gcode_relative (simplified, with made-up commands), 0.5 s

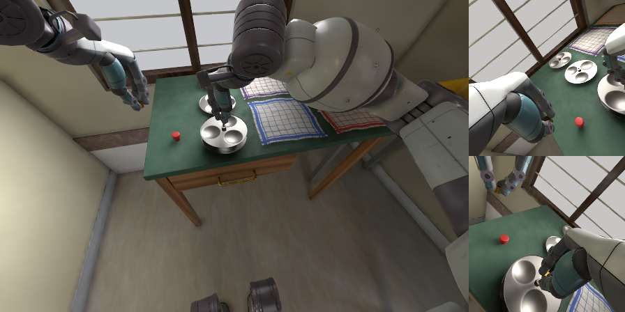R 624 -72 917, 0 0 -100, 97 26 0, 4, tips 21 44 153, 33 65 153, 8 72 154. L 661 146 980, 0 -1 -100, -97 26 0, 6, tips 21 -43 153, 33 -68 155, 9 -71 154. Base. Head -14 54. Camera 247 -17 1228, 57 -14 -81, -24 -97 0

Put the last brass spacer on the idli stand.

T1 G91 G1 X0.1 Y0.0 Z-12.4 A0.0 B0.0 C0.0 S0.0
T2 G91 G1 X0.0 Y0.0 Z0.0 A0.0 B0.0 C0.0 S0.0
